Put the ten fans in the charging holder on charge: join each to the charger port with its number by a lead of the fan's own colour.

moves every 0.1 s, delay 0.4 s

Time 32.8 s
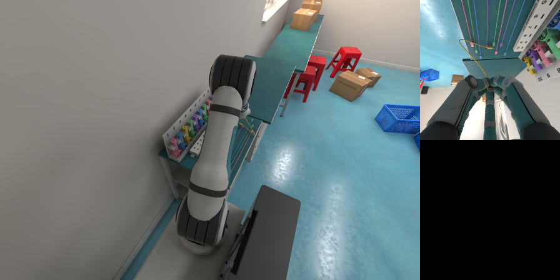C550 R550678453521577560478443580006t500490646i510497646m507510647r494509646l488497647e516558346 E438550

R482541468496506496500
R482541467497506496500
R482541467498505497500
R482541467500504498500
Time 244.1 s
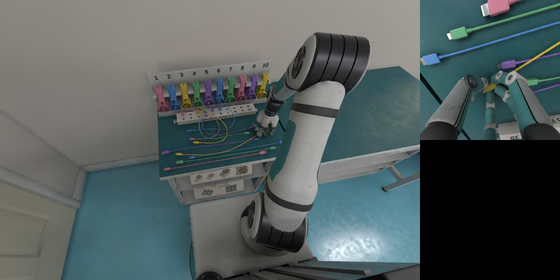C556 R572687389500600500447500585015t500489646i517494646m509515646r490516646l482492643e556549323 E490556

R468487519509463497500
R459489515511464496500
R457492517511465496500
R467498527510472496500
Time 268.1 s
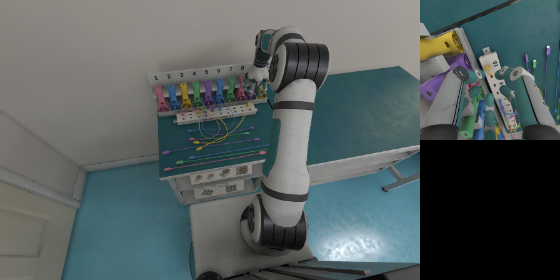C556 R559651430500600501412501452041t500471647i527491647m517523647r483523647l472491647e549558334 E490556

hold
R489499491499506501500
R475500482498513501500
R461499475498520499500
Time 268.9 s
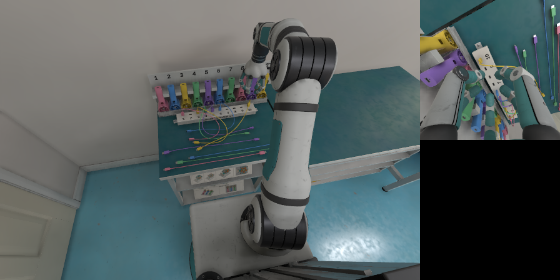C556 R552645424499600498407499464041t500471647i527491647m517523647r483523647l473491647e547553329 E490556

R449500467498525498500
R449500467499525499500
R449500467500524499500
R450500466500523498500
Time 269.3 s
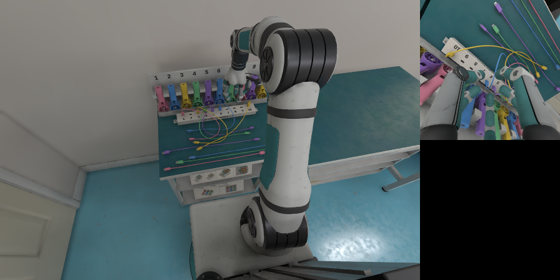C556 R529645410501600495400501503041t500471647i527491647m517523647r483523647l473491647e539545320 E490556

R450500467501523498500
R449500467501523499500
R450500466501523500500
R450500467502523500500
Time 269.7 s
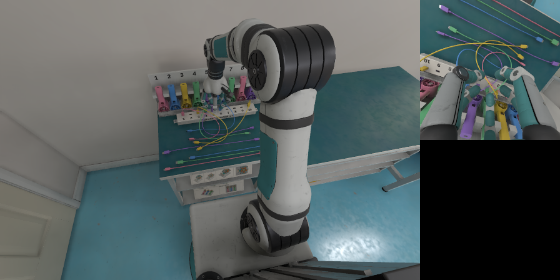C556 R506645396502600494408504539041t500471647i527491647m517523647r483523647l473491647e532541311 E490556

R450500467502523500500
R450502467502523501500
R451507467502522502500
R455518470502520502500
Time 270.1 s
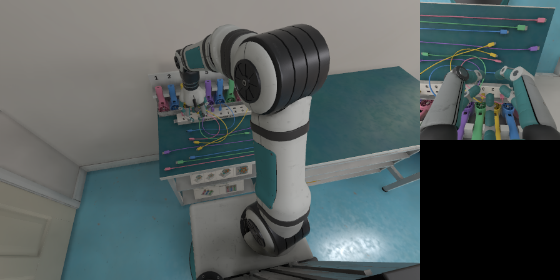C556 R483646381503600496428505569041t500471647i527491647m517523647r483523647l473491647e526538304 E490556

R461530474501517502500
R473544482500510501500
R486552490500504501500
R494545495
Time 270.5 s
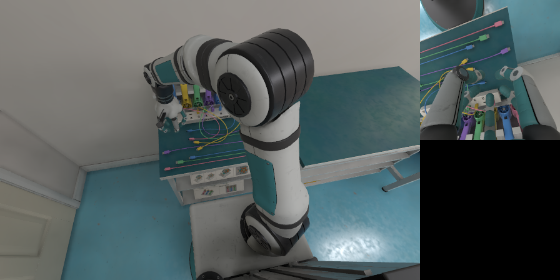C556 R461649367501600499455501589041t500471647i527491647m517523647r483523647l473491647e520538299 E490556

R498531497
R500515499
hold
hold
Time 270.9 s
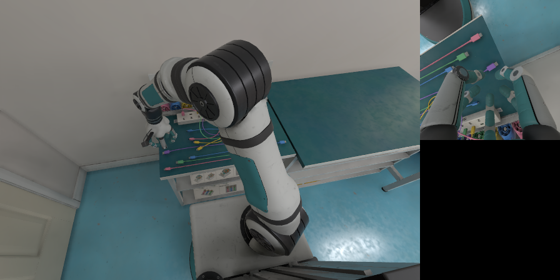C556 R450668360501600499467501594041t500471647i527491647m517523647r483523647l473491647e510543303 E490556

R502499499
hold
hold
R499509499
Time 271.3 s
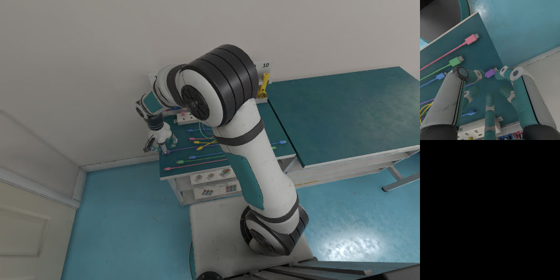C556 R449674360500600500467500594041t500471647i527491647m517523647r483523647l473491647e506546306 E490556

R498520498
R498524498
R500522499
R501516499
R501510499t500502500i498501500m499498500r501498500l502501500
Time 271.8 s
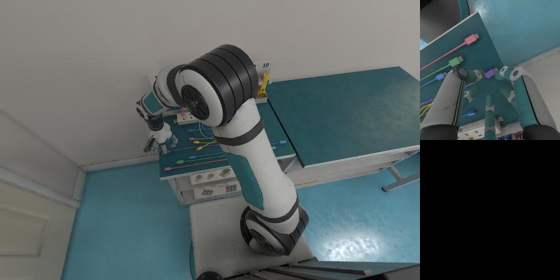C556 R449676360500600500467500594041t500471647i527491647m517523647r483523647l473491647e505547306 E490556

R501505499t500506500i495502500m497496500r503495500l505502500
R501502499i495502500m497496500
Rt500506500i495502500m496496500r504496500l505502500
R501503499500500500500t500506500i494502500m496496500r504496500l505502500
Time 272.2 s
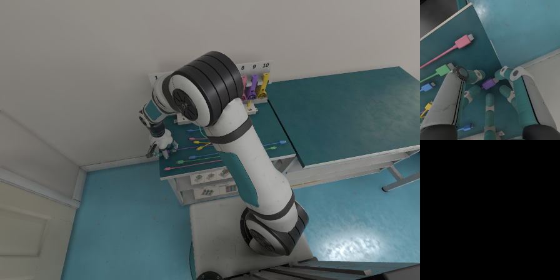C556 R449686359500600499467501594041t500471647i527491647m517523647r483523647l473491647e502551310 E490556

Rt500506500i499500500m497495500r504496500l501500500
Rt500506499m497495499r503495499
Rt500506500i500500499m497495500r503495500
Rt500505500m500499500r501499500
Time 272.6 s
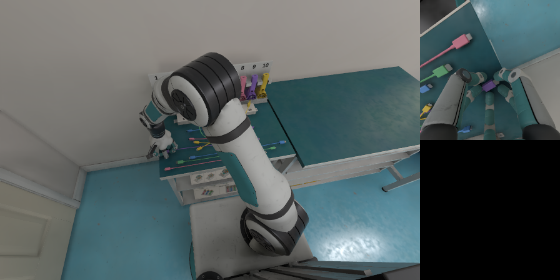C556 R448687360500600500467500594031t500477647i524492647m514519647r485519647l476493647e501552310 E490556

Rt500505500
R502503498t500505497i491503497m494493496r506493496l509504497
Rt500510493i484505492m490486491r510486491l516506492
Rt500514491i479507489m486481487r513481487l522507488
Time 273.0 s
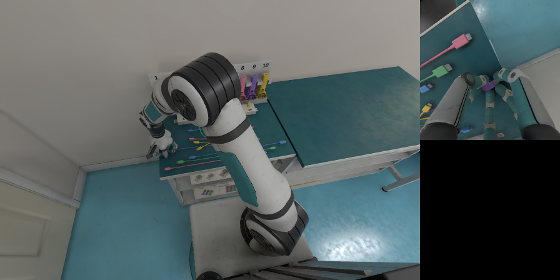C556 R448687360500600500467500594019t500485647i523492647m511515647r489515647l476492647e501552310 E490556

Ri480507489r513482487
hold
R502500499
R502496499
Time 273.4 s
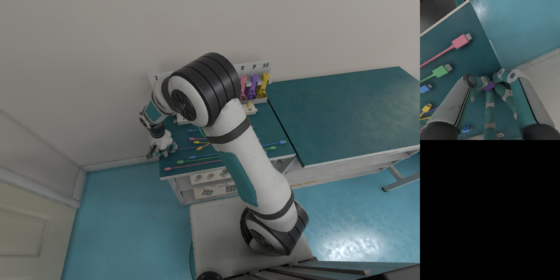C556 R448687360500600500467500594016t500487647i522493646m510514647r490515647l477492647e501552310 E490556

R502488499
R503479501501503500500
R511476510502515502500
R519480520503528503500
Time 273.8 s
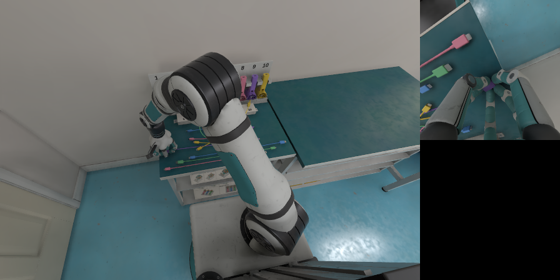C556 R448687360499600500467500594013t500487646i519493645m508514647r492514646l478493646e501552310 E490556

R523487525504535503500
R523491526504537504500
R523493526504537505500
R524494526504537505500
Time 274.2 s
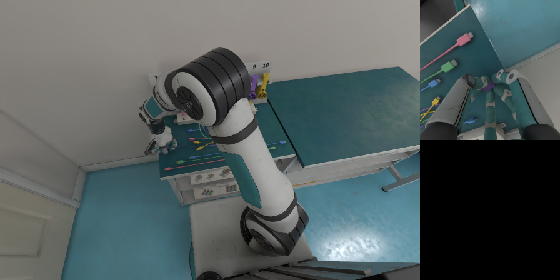C556 R450680362499600501476498597013t500487646i519493646m508513646r492513646l479493646e505548308 E490556

R524494525504537506500
R523495526504536507500
R521495528503536508500
R518497531503535508500
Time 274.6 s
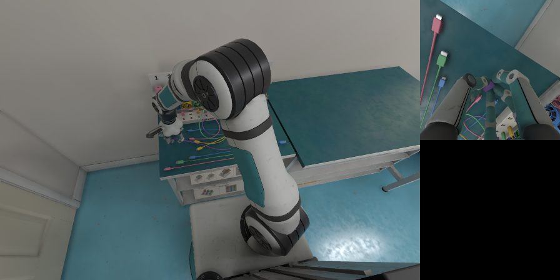C556 R460675373495599509531493595013t500487646i519493646m508513646r492513646l479493646e512545309 E490556

R505501537503528506500
R492506539502520504500
R486507531501511502500
R488505519501503501500
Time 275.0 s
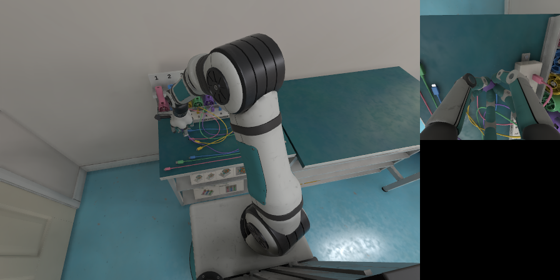C556 R469673386492598517577496563013t500487646i519493646m508513646r492513646l479493646e517545311 E490556

R493502508
hold
hold
hold
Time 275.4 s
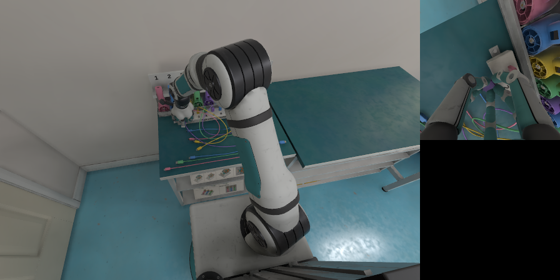C556 R469675400491597522593500536013t500487646i519493646m508513646r492513646l479493646e514551319 E490556

hold
hold
hold
hold
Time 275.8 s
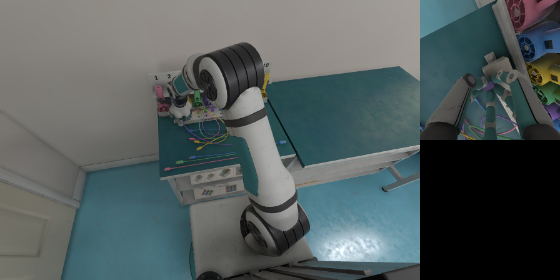C556 R466676404491597523594500535013t500487646i519493646m508513646r492513646l479493646e513553321 E490556

hold
R501499500
R500502503
R499505505
R499505503
R500503500i483507490r510483489l520507489
R501501499t500506495i489505493m494489492r505490492l514505492
Rt500493499i500501498m503502498r497502498l502501498
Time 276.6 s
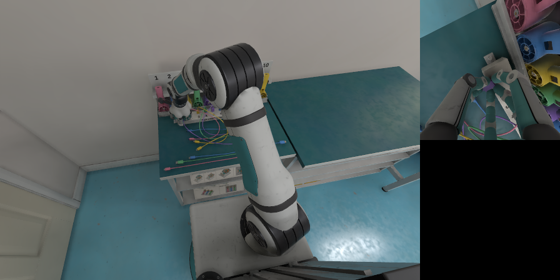C556 R465677405491597523594500535013t500487646i519493646m508513646r492513646l479493646e513553321 E490556

Rt500485500i509498500m509510500r491510500l494499500
Rt500485501i510498501m510512501r490512502l492499500
Rt500489502i510498502m509511502r490511503l492498501
Rt500495501i504499501m505507501r496505501l496499501
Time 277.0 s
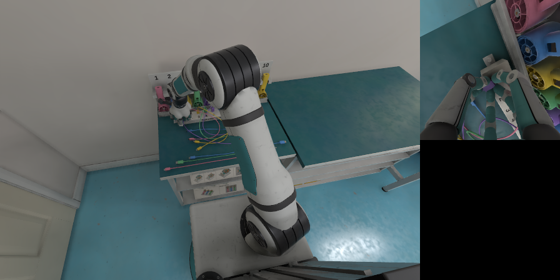C556 R465679405491597523594500535014t500486646i519492646m508513646r492513645l479492646e512555322 E490556

Rm503504500r497503501
hold
Rm500501500r500500501l501500500
Rr500499500
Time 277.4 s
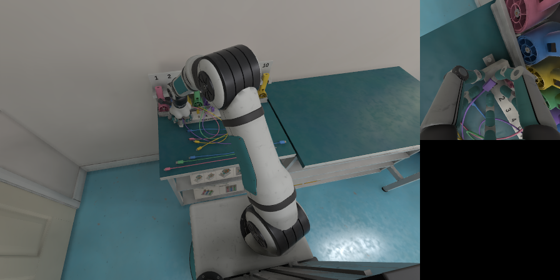C556 R465679405491597523594500535043t500471647i529491646m518524647r483523646l471491646e512555323 E490556

Rr501499500
Rm499499501
R501498500
R501496500
R501490499m499498500
R501484498m499499499
R502478494m499499499
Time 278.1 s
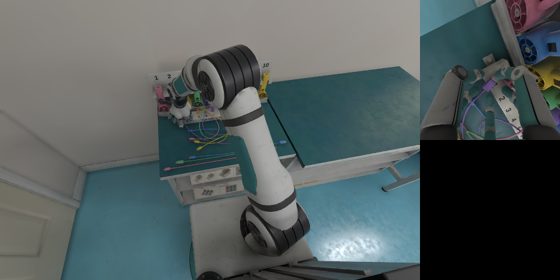C556 R465679405491597523594500535046t500469647i529490647m519526647r482525647l471491647e512555322 E490556

R503476491
R502484493
hold
R501499500
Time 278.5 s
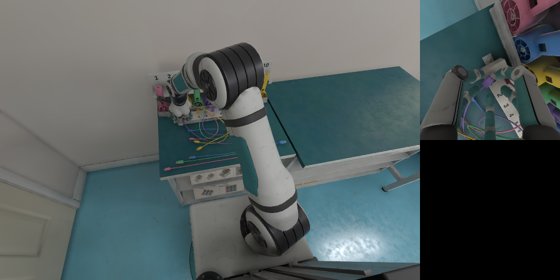C556 R465674405491597523594500535044t500469647i529490647m518524647r482524647l471491647e513553321 E490556

hold
hold
hold
hold
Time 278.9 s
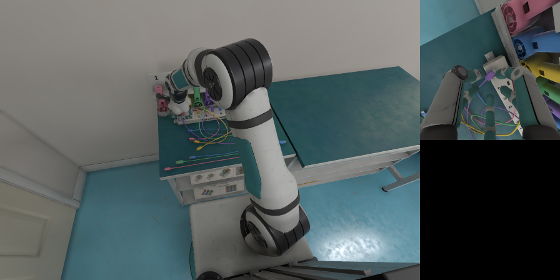C556 R466669403491597523593500535044t500469647i529490647m517524646r482524647l471491647e515549317 E490556

R502501498504493501500t500503500i498500500m500499500r501498500l502501500
R503503497508486502500t500505500i495501500m498497500r502497500l504501500
R503504496513480502500t500504498i495502498m497496498r503495498l505502498
R504506495517475501500t500502500i499501500m500499500r501499500l501500500
R504507495520473499500t500501500i500501500m500500501r501499500l501500500
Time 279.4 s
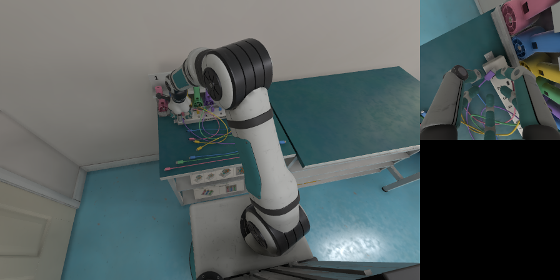C556 R466669403491597523593500537044t500469647i529490647m517524646r482524647l471491647e515549317 E490556

R504508496521474498500t500504499i495502499m497496499r503496498l505502498
R503508497521475496500t500501500i500500501m500500501r500499500l501500500
R503509499522477494500t500499500i500500501m500500501r500501500
R502510500523478493500m501501501l498499501
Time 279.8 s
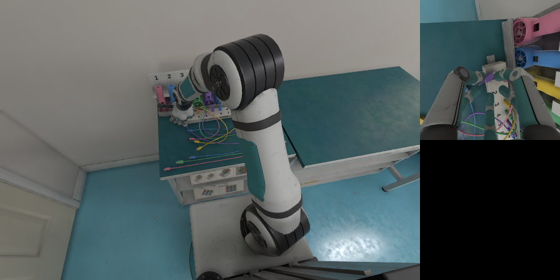C556 R466672402479590538576490564036t500474646i525492646m516521646r485521646l475492646e517546314 E490556

R502511501523480492500r499501501
R501509500519484493500
R501507500513490495500
R501507500507495497500
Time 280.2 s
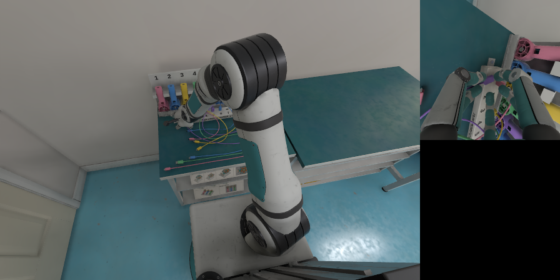C556 R467676402468576556547461580035t500475646i525492647m515521647r485520646l477492646e518546314 E490556

R501508500
R501508499
R501506500t500501501i498500500m499498500r502498500l501500501
R500504500501500501500t500501500i496501499m498497499r500496499l502501500
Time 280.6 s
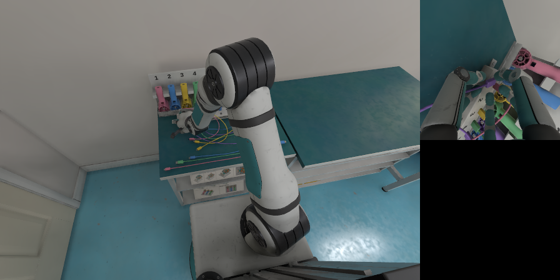C556 R467679403462565566525439575036t500474646i525492647m515521647r484521647l476492646e516549318 E490556

R500502501502500502500t500505498i492502497m495493497r502491497l507503497
R500502501503500503500t500509496i487504494m492489494r505486494l512504494
R500501502503500503500m494492495r505488495l510503495
R499500502503500502500t500502499i495502498m498497498r501493497l504502498
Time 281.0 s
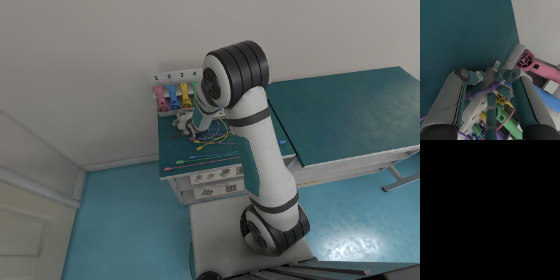C556 R467682403461563567525437574035t500474647i524492647m515520647r488523647l476492647e514552320 E490556

R499500501504500502500i501500501m499499500r498497500l499502501
R499499502504500503500i500501501m499499500l499503501
R499499503504500503500t500501500i498501499m497497499r500495499l501504500
Rt500503499i496502498m497496498r501494498l502504499
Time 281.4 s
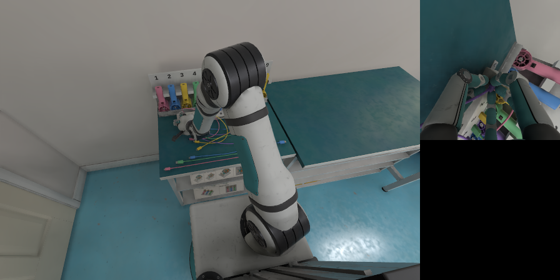C556 R466682404459559570527434570018t500483643i514495643m510513643r493515643l486492642e514553322 E490556

Ri495502497m496495497r502493497l504505499
Rt500504499i494503497m496495497r503493497l505506498
Rt500504499i493503497m495494496r504492496l506506498
Rt500503499i493504497m495494496r504492496
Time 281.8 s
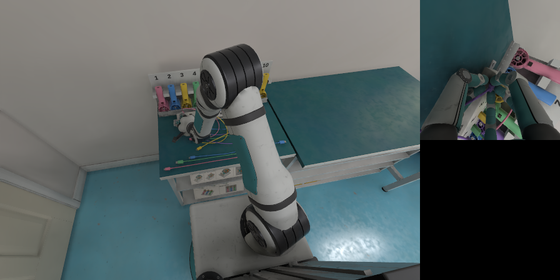C556 R466682404458553573528431567017t500482644i514495643m509512643r492515644l486492642e513555323 E490556

hold
R499499503i494503496r504492495
R499498503m496494496
Ri494504496r505492495l504506497
R499497503
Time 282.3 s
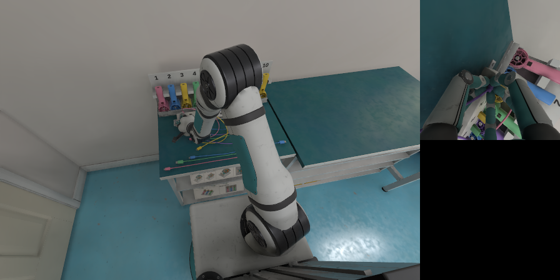C556 R466682404458553573529431567013t500485643i512495643m508511643r492513644l489491642e513555323 E490556

R499495503
R500493503m497495497l503507498
R500490503
R500489503m498497498r506494495
hold
R501497499t500499500i498503498m501501500r504497497l500501500
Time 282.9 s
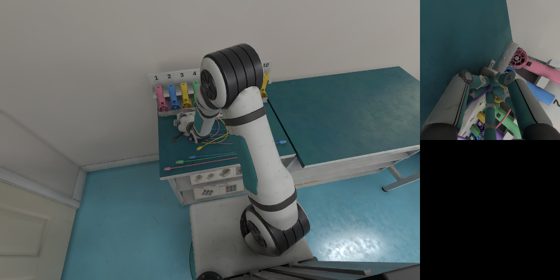C556 R466681404457553573528431567012t500485643i512494643m507510642r491512643l489491641e513554323 E490556

hold
hold
Ri498502499m499498499r501495498l500503500
hold
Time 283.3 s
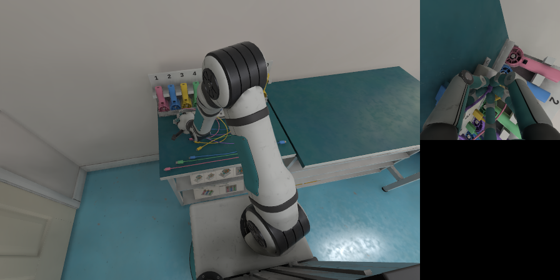C556 R466678404457553573529431567012t500485643i512494643m507510642r492513643l489494642e514553321 E490556

hold
R500495497491502498500
R500492493482503496500
R501490491477505494500i497503498m499498499r503495497l502502499
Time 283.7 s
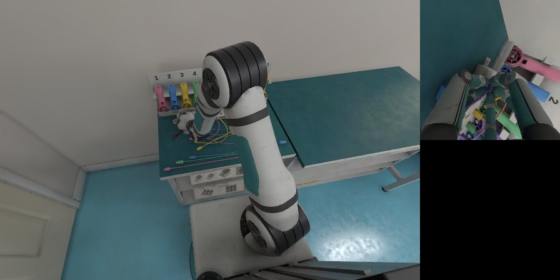C556 R466678404457553573529431567014t500484643i513494643m508511642r491514643l488494642e514552321 E490556

R501491491474506492500t500503499i494504497m497496498r505493496l505503497
R500493494473507490500t500504499i493504496m496495497r505491495l506504497
R501495497472508489500m496495497
R500497500472508488500t500504499i493504496m496495497r506491495
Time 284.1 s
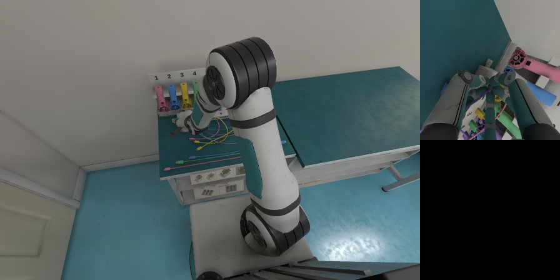C556 R466677402462567564529443577014t500484643i513494643m508510642r491513644l488494642e516549317 E490556

R499500502472509487500i492504496m496494497l506504497
R499502502475509488500r506491495
R499501502480509490500t500504498m495494496r506490494l507504496
R500500503487507493500i491505495
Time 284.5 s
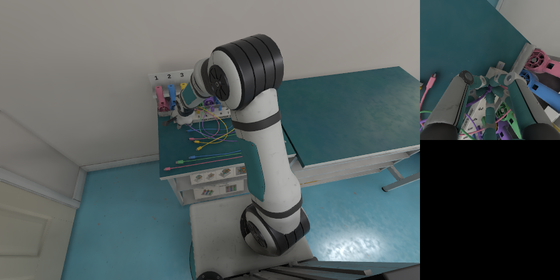C556 R466675399480592535532473591011t500486643i512494643m507510642r491513644l489495642e517546314 E490556

R500500506494503496500i493504496m496495497r506491495l506503497
R499500508t500501500i495503498m498497499r504494497l503502499
R499500508
R500499508t500502499r504493496
